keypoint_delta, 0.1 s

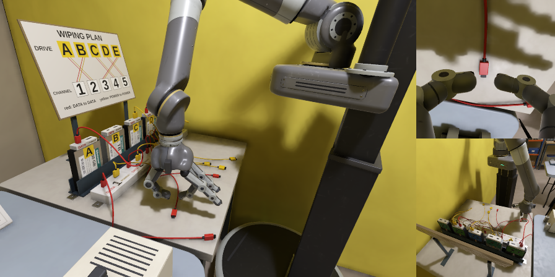R -68 399 487, 6 100 0, 100 -6 -1, 21, tips 0 -23 158, 30 122 160, 0 21 160, -30 124 157. Base. Camera 454, 3 39 92, 100 -8 0

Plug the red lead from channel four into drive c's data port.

R500525500505500501496500500t500500500i500504496m500500500r500499501 B500500500
